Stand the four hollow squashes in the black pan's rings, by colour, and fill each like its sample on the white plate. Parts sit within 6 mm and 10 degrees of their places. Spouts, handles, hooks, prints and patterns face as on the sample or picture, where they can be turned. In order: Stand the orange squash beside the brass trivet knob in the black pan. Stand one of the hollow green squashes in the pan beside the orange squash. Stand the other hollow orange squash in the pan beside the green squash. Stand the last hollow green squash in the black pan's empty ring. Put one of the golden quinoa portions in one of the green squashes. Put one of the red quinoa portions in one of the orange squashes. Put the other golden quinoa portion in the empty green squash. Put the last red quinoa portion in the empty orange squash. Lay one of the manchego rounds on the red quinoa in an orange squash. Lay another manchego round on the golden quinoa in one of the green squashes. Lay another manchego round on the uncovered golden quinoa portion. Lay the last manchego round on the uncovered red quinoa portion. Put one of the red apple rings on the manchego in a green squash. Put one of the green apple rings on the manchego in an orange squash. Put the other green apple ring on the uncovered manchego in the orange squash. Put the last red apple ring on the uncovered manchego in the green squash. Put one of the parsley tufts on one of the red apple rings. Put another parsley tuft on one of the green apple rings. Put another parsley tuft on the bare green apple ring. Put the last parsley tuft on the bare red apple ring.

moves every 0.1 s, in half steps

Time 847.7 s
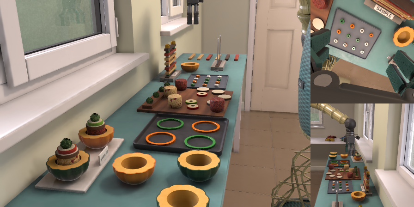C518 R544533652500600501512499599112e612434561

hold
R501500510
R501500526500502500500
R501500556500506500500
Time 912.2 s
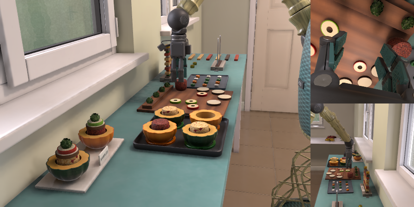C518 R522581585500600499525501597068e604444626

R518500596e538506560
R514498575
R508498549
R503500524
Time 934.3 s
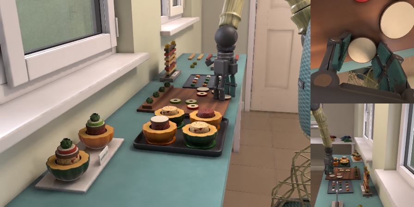C518 R567598568500600500577500564054e609440619

R500500500e489532568
Re489536568
Re487540570
R498496500e489540568
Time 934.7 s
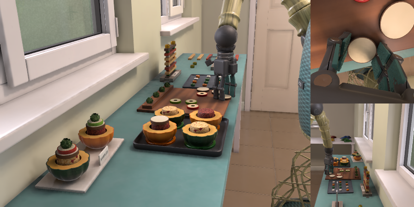C518 R567598568500600500577500564054e606447634

R498482500e507524552
R497462494e524504529
R492442469e523490505
R481432444e510484483
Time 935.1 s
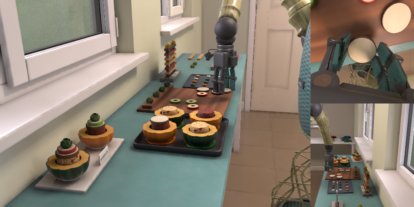C518 R565588564500600500577500564054e609449641

R470446423e484484456
R464462408500500500500e461488434
R461478400e448492422
R459486396e445496418
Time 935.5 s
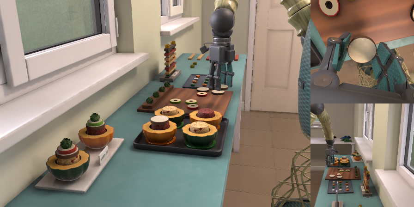C518 R557580544500600500577500564054e603446628

R461494396e445502416
R461498398e447506416
R461500396e449510416
R459500396e451514418
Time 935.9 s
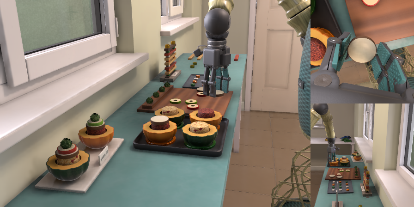C518 R549580521500600500577500564054e591447609

R459500396e453518417
R459502398e457518417
R461502398e459522417
R461500396e463526418
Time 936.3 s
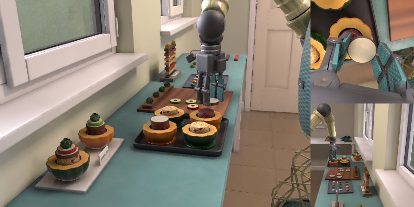C518 R540580499500600500577499564054e581451591

R459502398e466528420
R459502398e468530419
R459502398e470532419
R464500404e474532425
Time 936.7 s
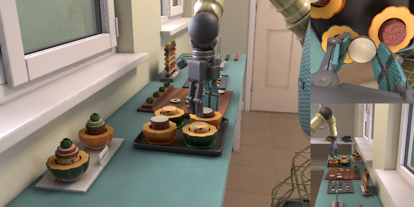C518 R531580477500600500577499564054e574458573

R471500427e482526442
R480502454e489518463
R489500477
hold
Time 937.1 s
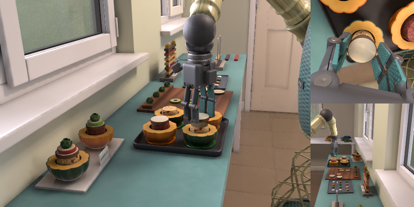C518 R528580468500600500577500564054e571463563

hold
hold
hold
hold
R502512502
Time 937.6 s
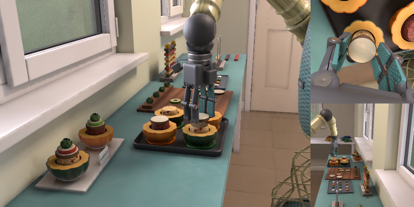C518 R528580468500600500577500564054e571462563

R502524504
R500524502
R498514500500500500512
R500506500
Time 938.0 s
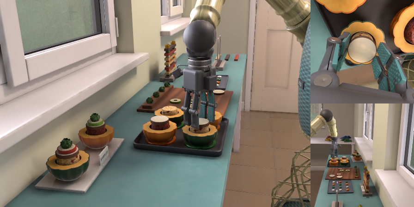C518 R528584468500600500577500564060e571464562

hold
hold
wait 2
R503486506
R507472519e508486527
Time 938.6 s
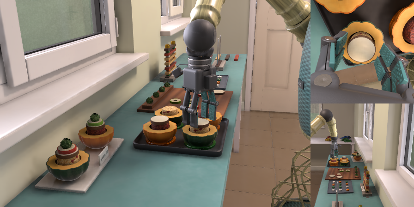C518 R528583469500600500577500564066e571463563

R517472554500496500500e513476557
R525484587500494500500e520470580
R531490603500490500500e524470592
R534494607500488500500e524474594
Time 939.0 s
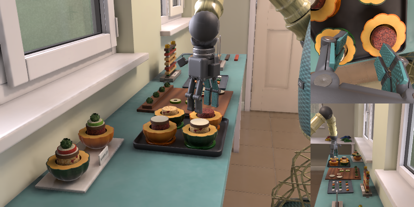C518 R534579488499600499573501568066e575457578

R534496607500486500500e524478596
R532498607502486498500e524486594
R532500607502486498500e528490595
R532500607502486500500e532492597
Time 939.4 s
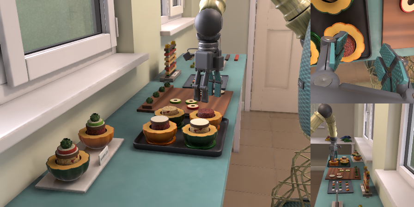C518 R541579511500600499565501576066e581453600

R532500607502486500500e537494598
R532500607502488500500e539498598
R532500607502486500500e543500599
R532500609502486498500e547504599
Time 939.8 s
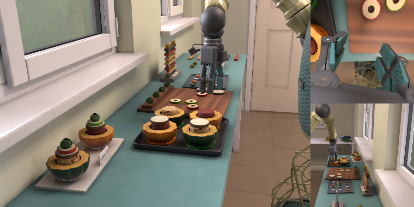C518 R548579534499600499557501582066e590453622

R532500607502486498500e551510600
R532500607502486500500e555514602
R532500607502488500500e559520601
R532502607502488500500e565524601
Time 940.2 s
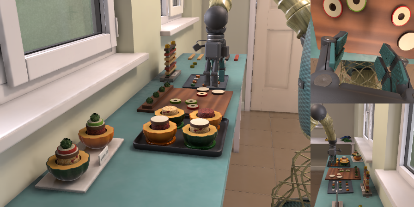C518 R555579558500600499549501587066e602456645

R532508605502486500500e567530596
R532514605502486500500e568538594
R529522601502488500500e564544589
R526532593502488500500e556546577
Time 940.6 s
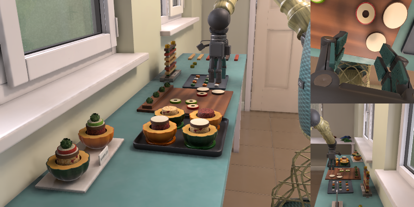C518 R562583580499600499540501592066e617464666

R518536564504488499500e530536549
R508534533504492499500
R502522512502496498500
R500506502502498500500
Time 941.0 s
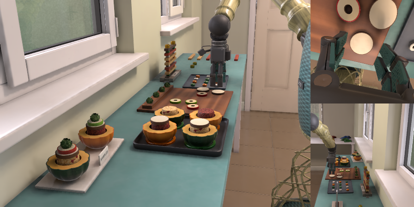C518 R564589587500600499535501594066e621471674

R500500500
hold
hold
hold
R500516498
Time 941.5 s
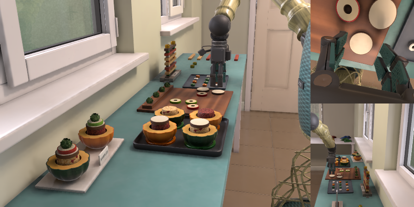C518 R564589587500600500535500594066e621470673

R501532496
R499536496
R500528498e478512499
R500520500e484512504
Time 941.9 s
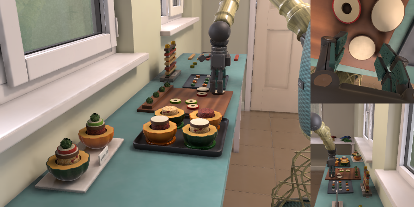C518 R564596586500600501535500594066e616471672

R500514500e490506501
R500508498e496502499
R502502498
hold
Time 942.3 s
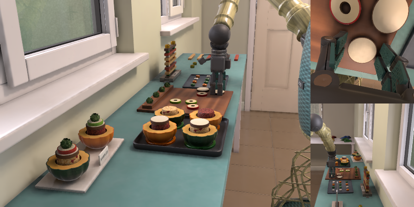C518 R564598586500600500535500594066e615472672

R500498500500500500487
hold
hold
hold
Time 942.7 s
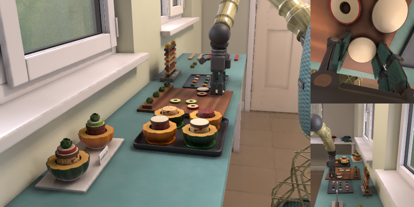C518 R564598586500600500535500594054e615472672

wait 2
R500482498
R497460494
R483438474
R465430450e486470466
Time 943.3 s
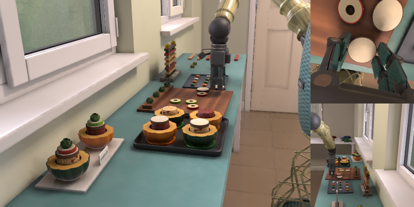C518 R563592585500600500535500594054e617468670

R450444428500500498500e455470445
R441462417e434472428
R436478407e423476417
R434486406e423484415
